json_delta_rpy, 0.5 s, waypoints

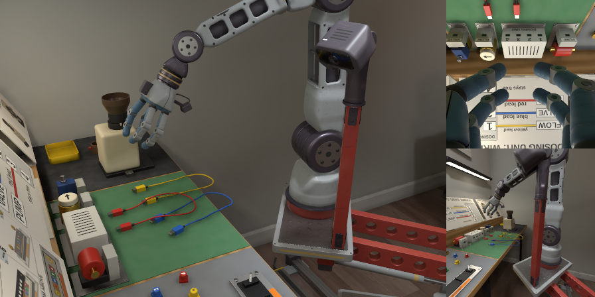R 753 260 258, 44 38 -81, -66 75 0, 32, tips 18 -24 146, 18 23 146, -18 23 146, -18 -24 147. Base. Camera 317 1211 698, 20 -88 -42, -98 -22 -1

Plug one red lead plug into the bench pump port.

{"arm": {"position": {"x": -1.4, "y": 0.4, "z": -130.3}, "rotation": {"roll": 0.0, "pitch": 0.1, "yaw": 0.0}, "thumb": {"thumb_x": 0.0, "thumb_y": -0.4, "thumb_z": -0.5}, "index": {"index_x": 0.0, "index_y": 0.3, "index_z": 0.1}, "middle": {"middle_x": 0.0, "middle_y": 0.3, "middle_z": 0.1}, "ring": {"ring_x": 0.0, "ring_y": -0.3, "ring_z": 0.1}}, "base": {"forward": -0.2, "left": 0.2, "turn_left": 0.0}}
